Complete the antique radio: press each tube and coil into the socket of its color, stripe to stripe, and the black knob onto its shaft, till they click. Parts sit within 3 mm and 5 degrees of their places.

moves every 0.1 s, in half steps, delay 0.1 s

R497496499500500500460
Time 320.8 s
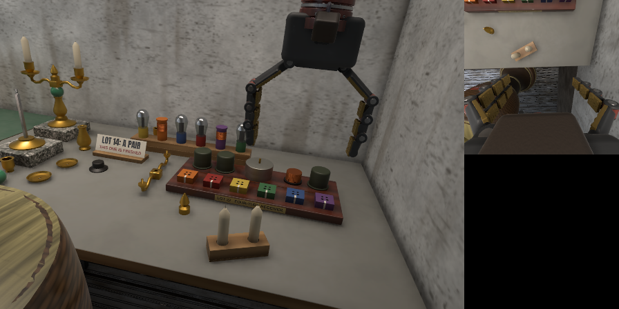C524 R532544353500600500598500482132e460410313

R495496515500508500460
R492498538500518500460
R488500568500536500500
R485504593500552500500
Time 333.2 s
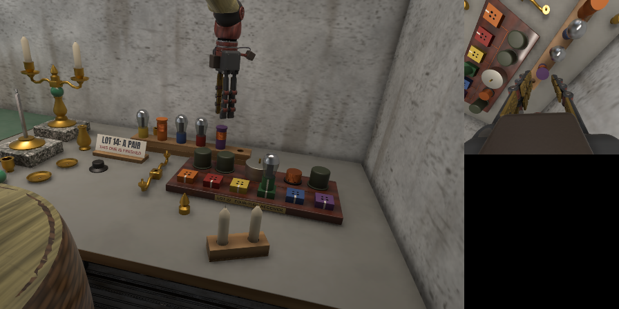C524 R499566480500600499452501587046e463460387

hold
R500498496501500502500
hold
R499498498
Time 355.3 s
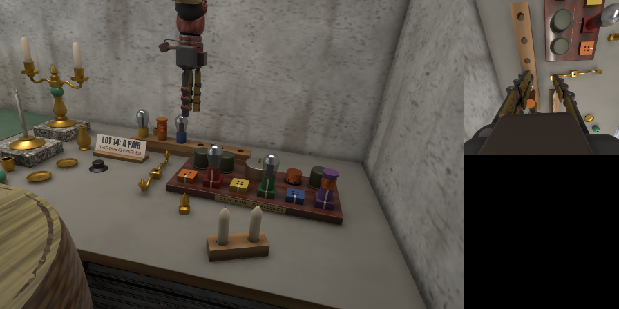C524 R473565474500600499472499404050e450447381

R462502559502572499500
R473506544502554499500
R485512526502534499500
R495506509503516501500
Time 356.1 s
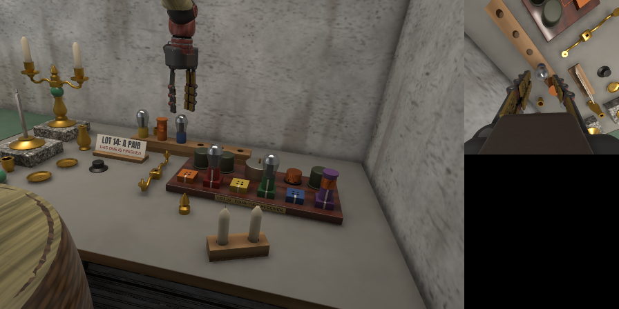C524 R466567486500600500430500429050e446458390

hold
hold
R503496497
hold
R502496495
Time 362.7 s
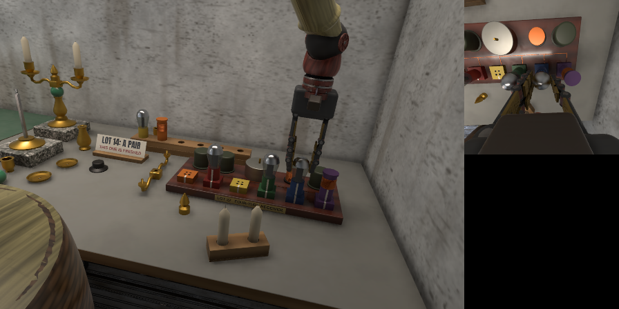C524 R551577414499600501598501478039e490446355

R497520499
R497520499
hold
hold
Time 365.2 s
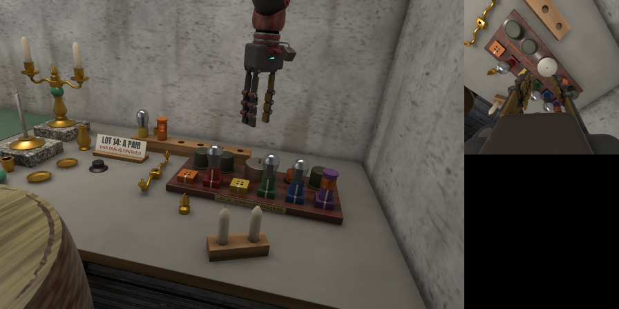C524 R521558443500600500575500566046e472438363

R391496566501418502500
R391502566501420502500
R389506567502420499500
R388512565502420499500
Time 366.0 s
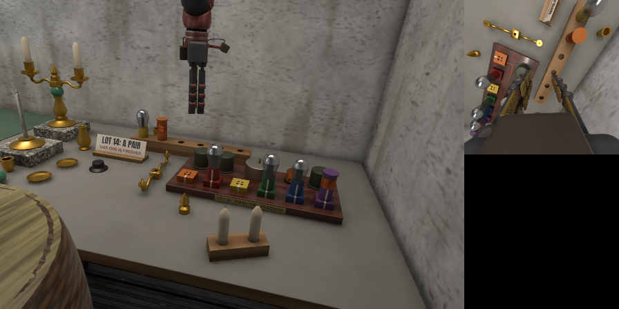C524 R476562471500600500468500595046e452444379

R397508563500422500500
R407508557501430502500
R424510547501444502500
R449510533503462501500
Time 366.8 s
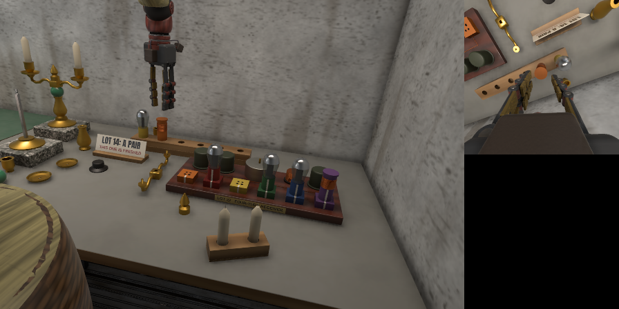C524 R448566489501600500415501553046e438457391

hold
hold
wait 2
R503496497
R507496495
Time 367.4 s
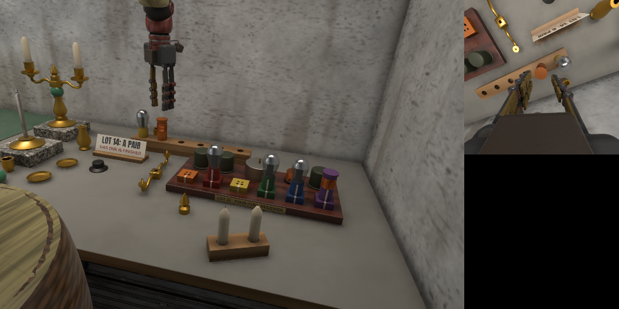C524 R449567489500600500415500553046e438457391

hold
hold
hold
R502518495500504500500
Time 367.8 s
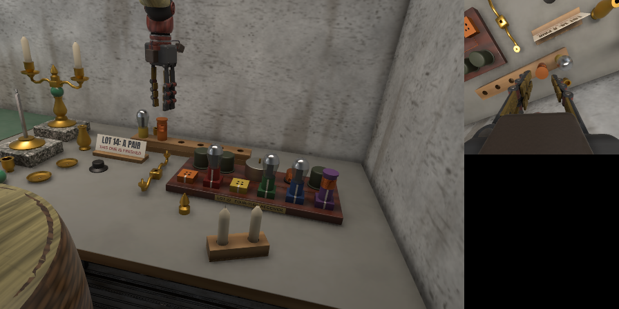C524 R449566489500600500416500554046e438457391

R504540494500508500500
R504558494
R503554497501504502482
R500542496
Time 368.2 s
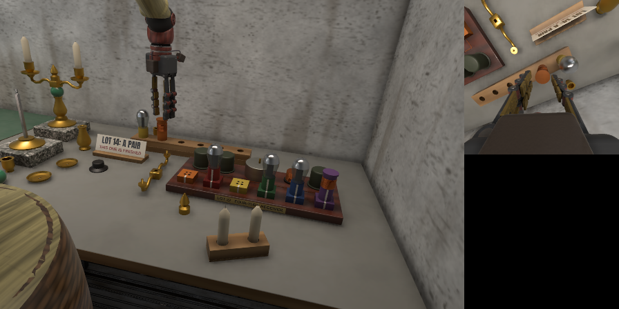C524 R450575489500600500418500557046e439461393

R500526496
hold
R500500496
hold
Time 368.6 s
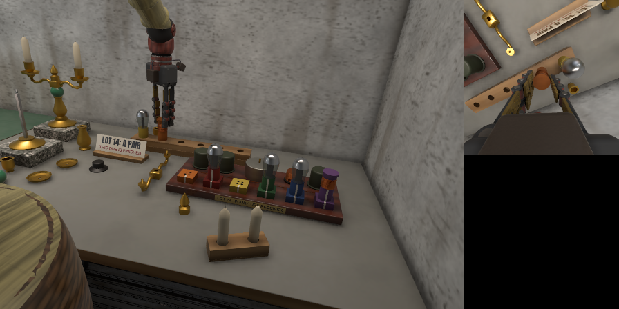C524 R450581488500600500418500557036e439464394

hold
hold
R501496497500500500491
hold
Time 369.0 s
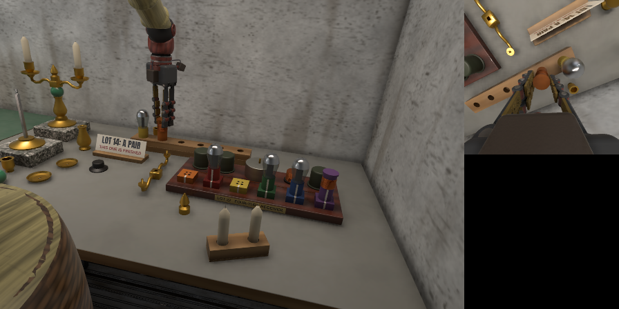C524 R449581488500600500418500557035e439464394

hold
R503472497
R505448496500506500500
R512432493502526499500
R522438486500546500500
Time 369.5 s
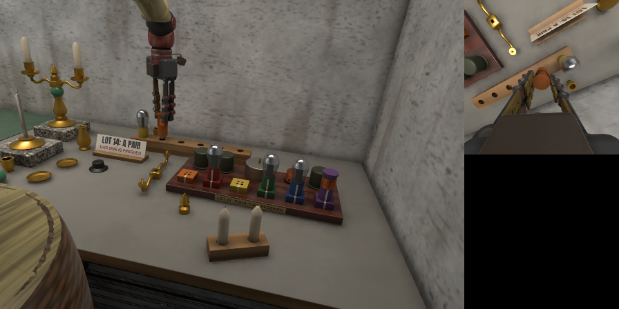C524 R450575488500600500420500560035e439461393

R540450477500564500500
R556464468500572500500
R562476461500576500500
R558478453500578500500
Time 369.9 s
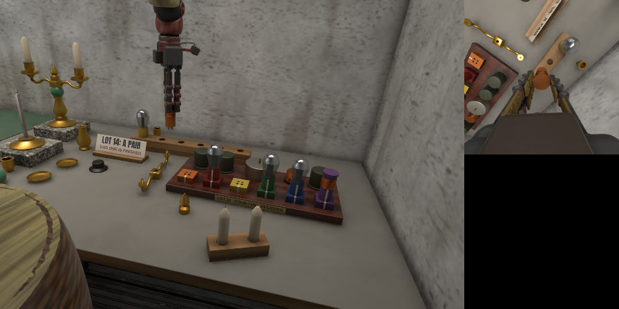C524 R459566483500600500456500590035e442454388

R552480448500578500500
R544482440500576500500
R540486435500576500500
R535488433500578500500
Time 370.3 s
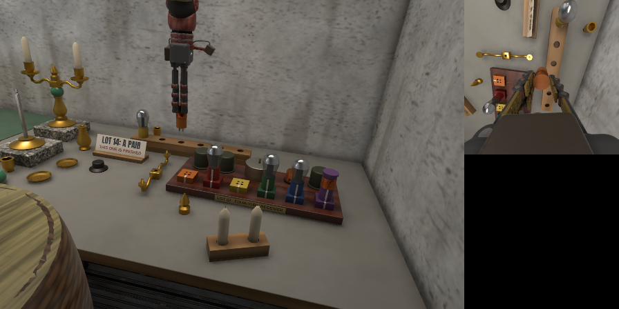C524 R469563472500600501510499600035e447446381

R534490431498578501500
R529490431498576501500
R529496429498576501500
R524500429500578500500
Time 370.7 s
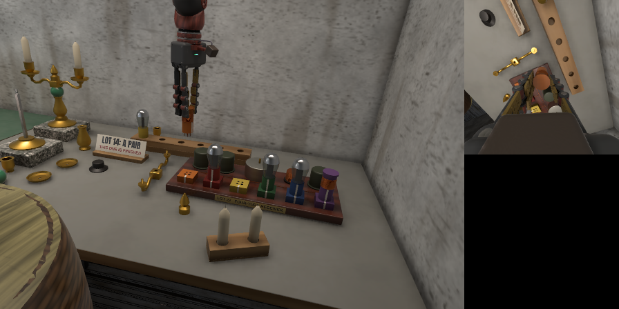C524 R475562458500600501561500579035e450438373

R520508429500578500500
R513512429499576498500
R509522429497576499500
R506526432498576501500
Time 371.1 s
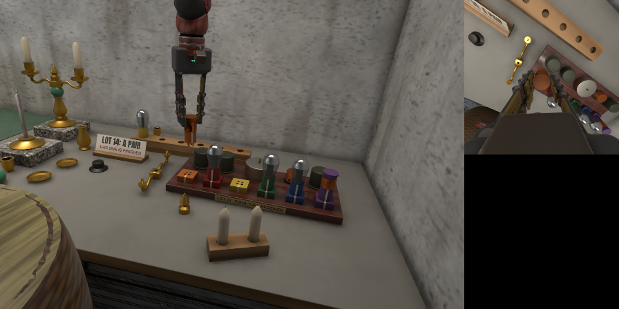C524 R479564444501600501594499535035e451432365

R505532435500574500500
R504534442500566500500
R503532455500546500500
R502524473500526500500
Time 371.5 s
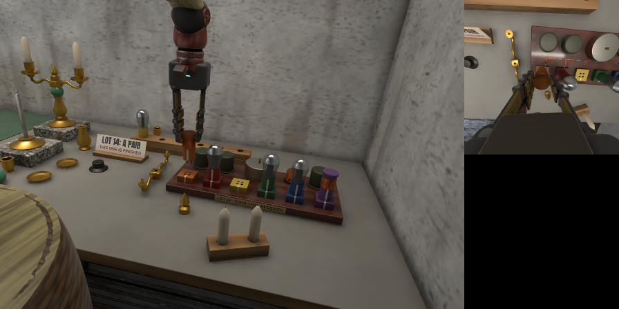C524 R480572431500600500599500486035e452430360

R499512487
hold
R499496498500500500500
hold
hold
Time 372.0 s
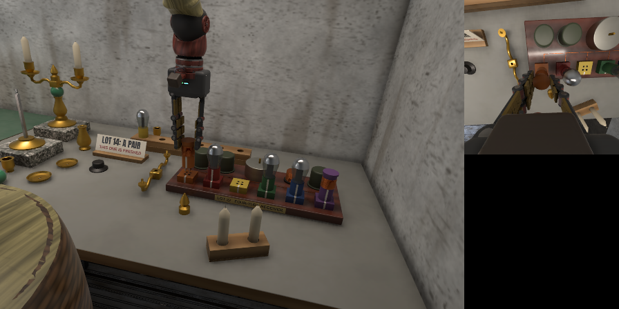C524 R480575429500600500598500478035e453431360

hold
hold
R497496499
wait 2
R499498498
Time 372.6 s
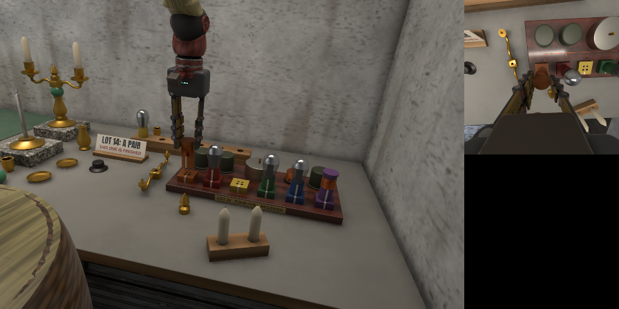C524 R480574429500600500598500479035e453431360

hold
hold
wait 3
R501502497501502502500
R503510497500504504500
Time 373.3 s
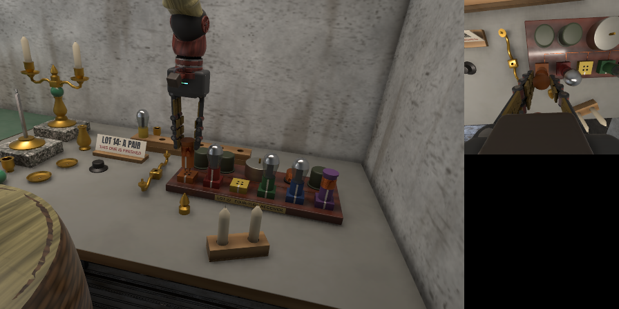C524 R480575429500600500598500478035e453431360

R503518497
R501520497
R501520497
R498522496
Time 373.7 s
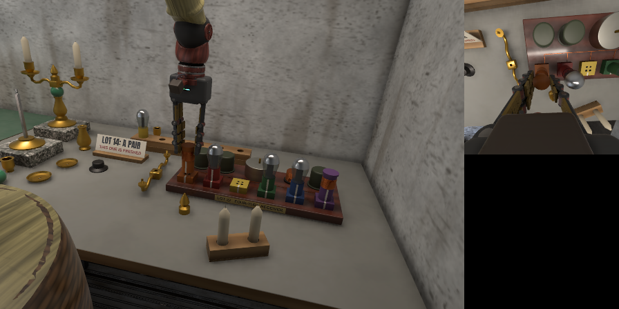C524 R480579429498600500597502477035e454433362

R499520498
R498522496
R498524496
hold
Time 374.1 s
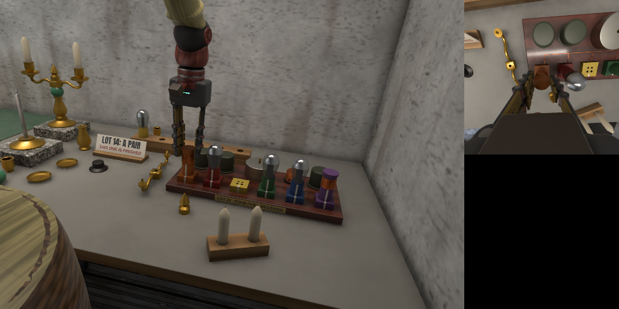C524 R480580430499600500597501477035e455435363

hold
hold
R499508498500500500511
R499496498
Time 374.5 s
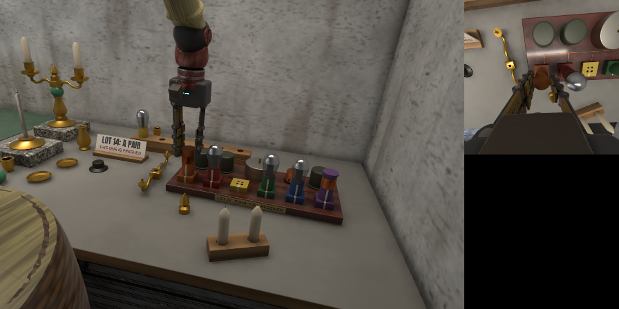C524 R480580429499600500597501477035e455435364

R499494498
hold
R500494500500500500500
hold
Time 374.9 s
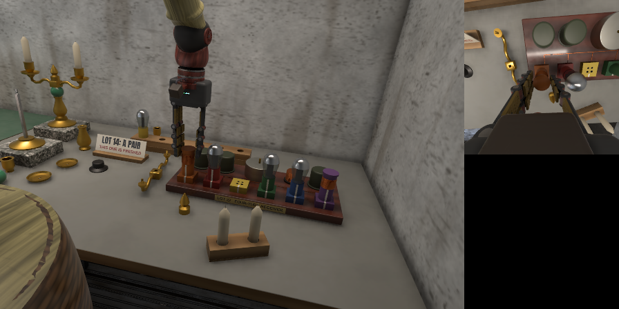C524 R480580430499600500597501477042e454434363

hold
hold
hold
R499472503500498500500
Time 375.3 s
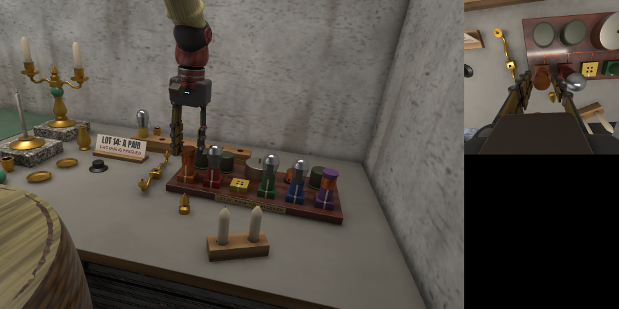C524 R480580430499600500597501477046e454434363

R498448512500492500500
R496430536500472500500
R489432557500450500504
R467440577500434500500
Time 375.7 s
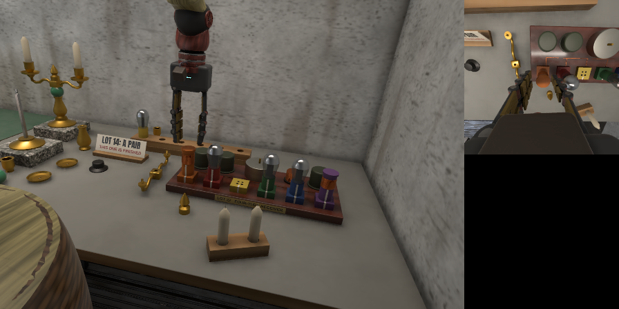C524 R480570434498600500599502490046e453431361

R443454581500424500500
R425468580502420499500
R417476576502420499500
R415484575502420499500
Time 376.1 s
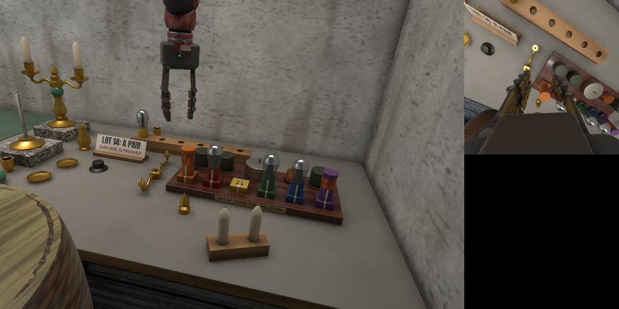C524 R468562451499600499590501543050e447432366

R418492578502420499500
R421504581503420501500
R427512583501420502500
R429516584501420502500
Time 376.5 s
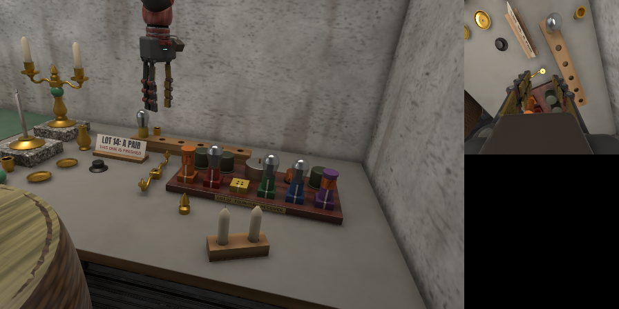C524 R451561468500600499552501586050e439439376

R431516584503420501500
R437512577503428501500
R447506564502438499500
R464508543503458501500
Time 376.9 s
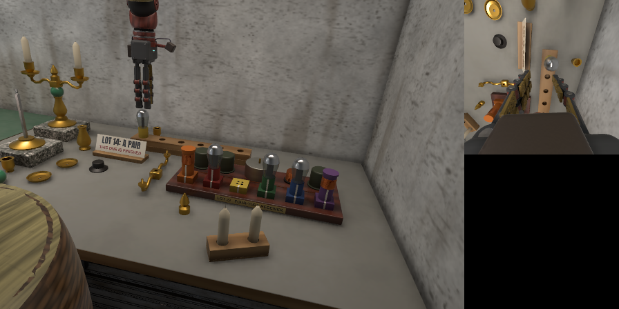C524 R437565486500600499500501600050e433452388

R479510526503476501500
R493506509503490501500
hold
hold
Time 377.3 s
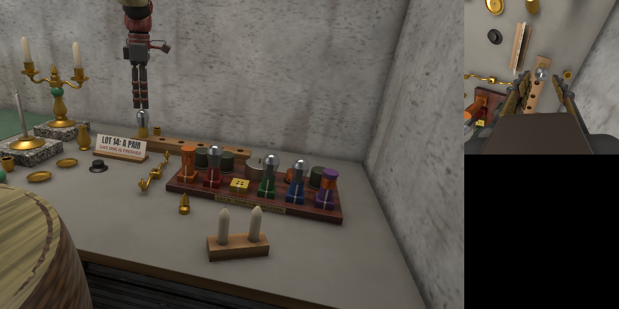C524 R432567491500600500483500599050e430459393

hold
R502498499500500500500
hold
hold
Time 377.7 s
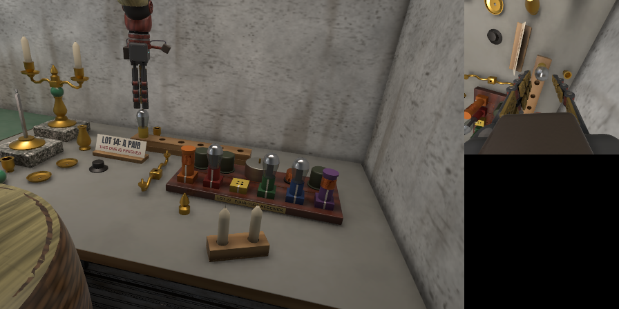C524 R432567492500600500483500599050e430459393

R502496495
R502498495
R500512496500498500500
R497530499
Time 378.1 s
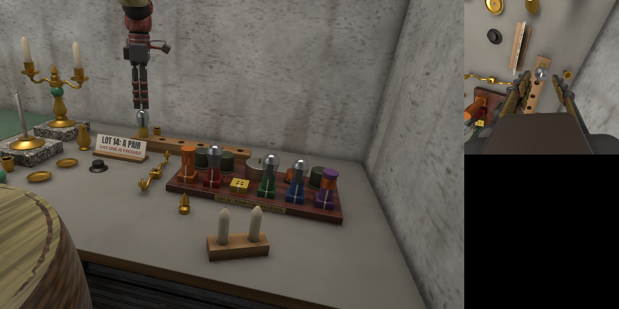C524 R433567491500600500483500599050e430459393

R497544499
R500546500503500501482
R503534497
R502518495
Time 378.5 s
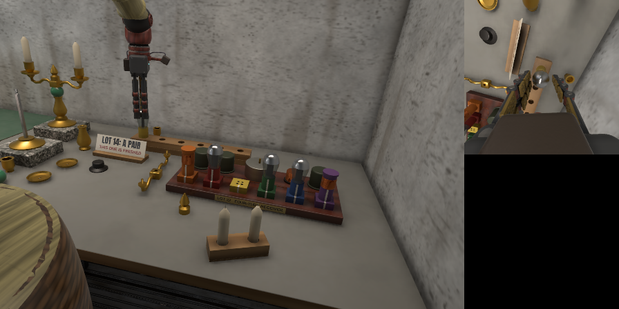C524 R432577492500600500482500598050e430463395

R500504496500500500500
hold
R501498497
hold
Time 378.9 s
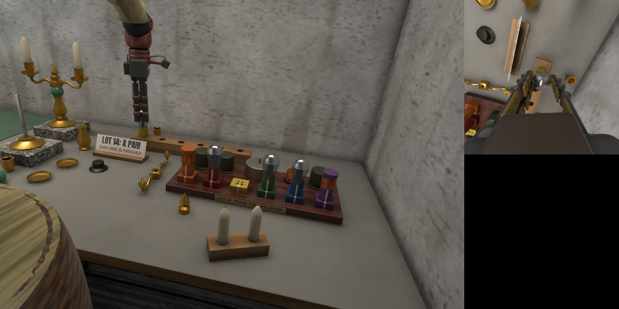C524 R432578492500600500483500598040e430465395

hold
R503498497500500500490
hold
hold
R501472497
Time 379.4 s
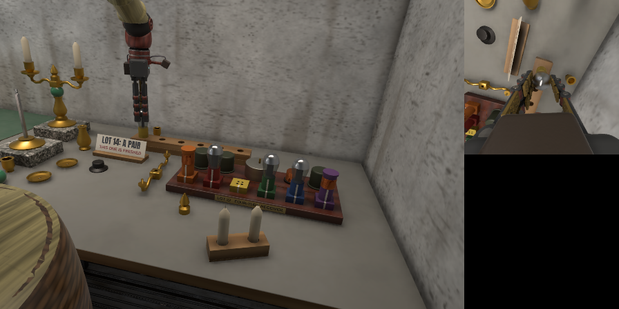C524 R432578492500600500482500598039e430465395

R505448496500504500500
R518430490500514500500
R538436477500526500500
R572444465500544500500
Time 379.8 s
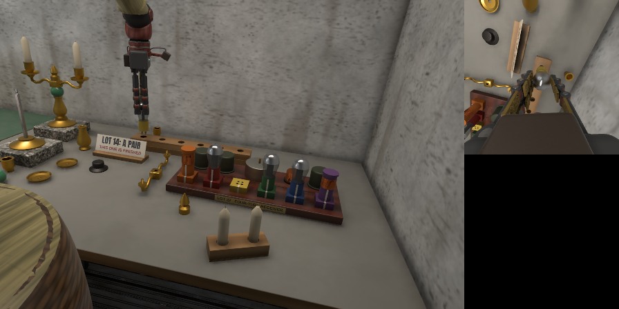C524 R433571491500600500487500599039e430460393

R603454450500558500500
R617466437501564502500
R616474431500566500500
R610478425500566500500
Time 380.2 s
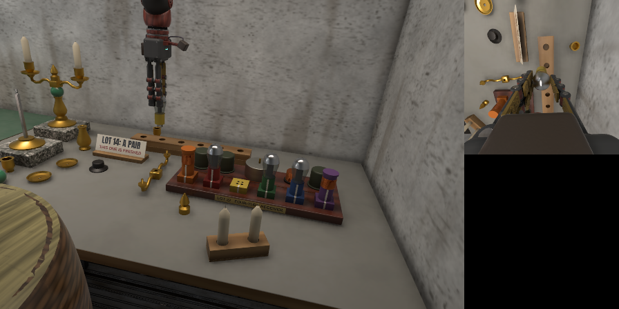C524 R452562482500600501524499597039e439449385

R606484422497566499500
R607486420497566499500
R607492420497566499500
R606494418500566500500
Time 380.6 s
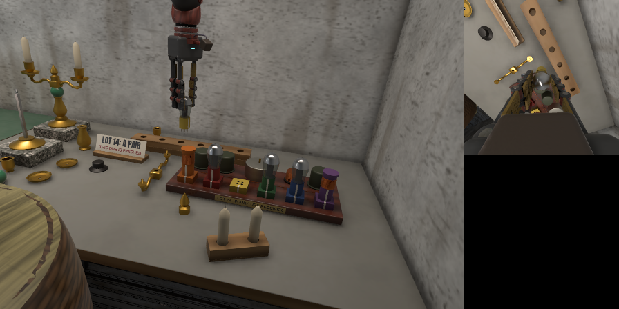C524 R474559466500600500566500575039e450440376

R605498414500566500500
R601504410499566498500
R593514406499566498500
R580526403499564498500
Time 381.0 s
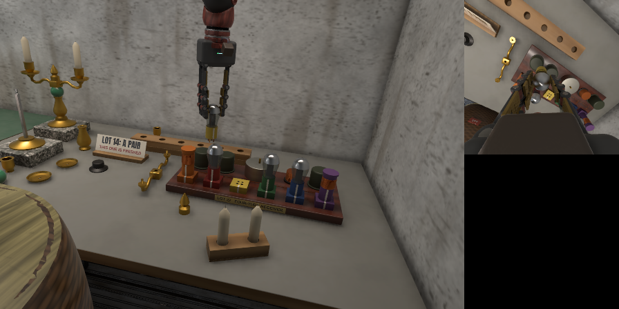C524 R496559449499600501593500536039e459435366

R569534401499562498500
R555538409497554499500
R542536426497544499500
R528532449499528498500
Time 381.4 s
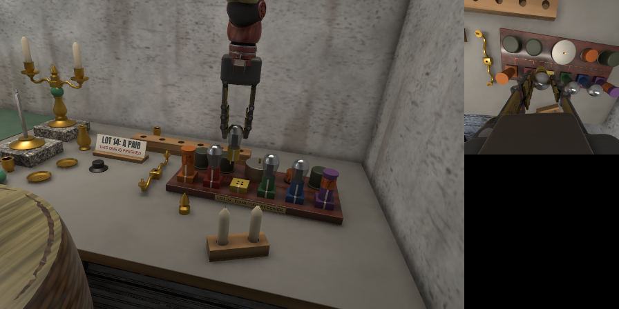C524 R511566429500600501600500492039e467433358

R516524471500514500500
R505512487
hold
R497496497499500498500
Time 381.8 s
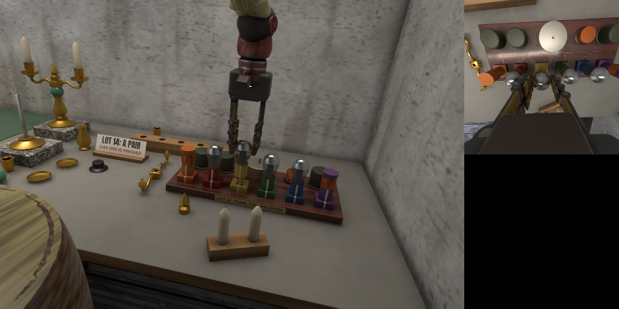C524 R516572422499600500598501479039e470434356

hold
hold
hold
R499502498
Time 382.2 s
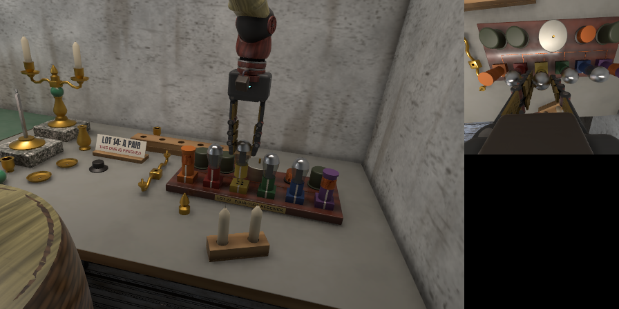C524 R515572422500600500598500479039e470434356

R499508498501500497500
R497514497
R497518497
R497520499
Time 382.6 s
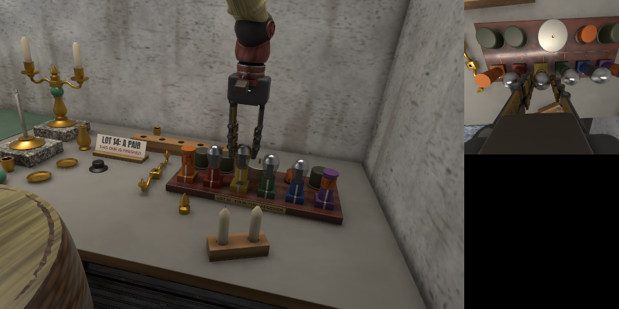C524 R515575422501600500598499478039e470435357

R499524498
R497520499
R497518497
R498520496
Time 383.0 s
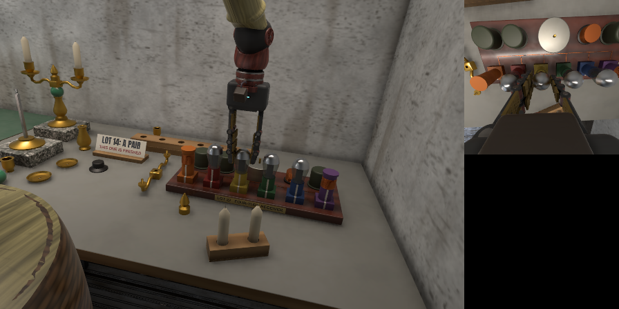C524 R515578422501600500598499478039e471437358

hold
hold
R499506498500500500511
R499496498
R499494498
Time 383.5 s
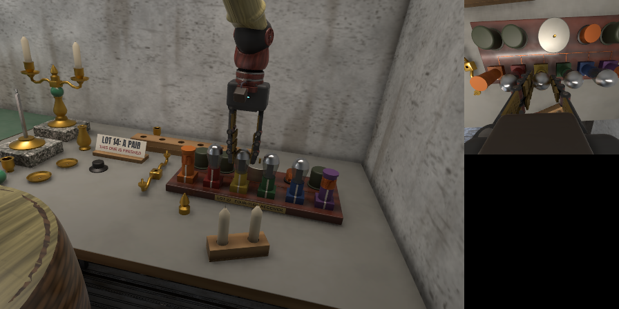C524 R515578422501600500598499478039e471438359

hold
hold
hold
hold
